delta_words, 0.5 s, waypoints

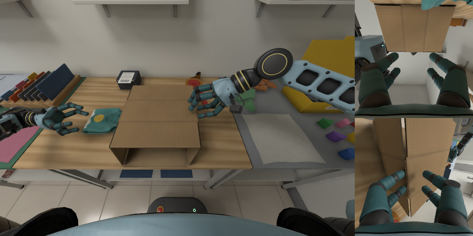R 66 298 281, -73 68 0, -68 -73 1, 34, tips 19 -26 131, 19 25 131, -19 25 131, -19 -25 131. L -382 358 281, 100 0 0, 0 0 100, 60, tips 18 38 131, 19 -38 131, -19 -38 131, -19 38 131. Base. Head 0 52. Camera 498, 0 78 62, 100 0 0

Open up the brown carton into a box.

R right 57 down 18 tipleft 14t500500500i500500500m500500500r500500500 L right 0 open 1t500500500i500499500m500500500r500500500 B500500500
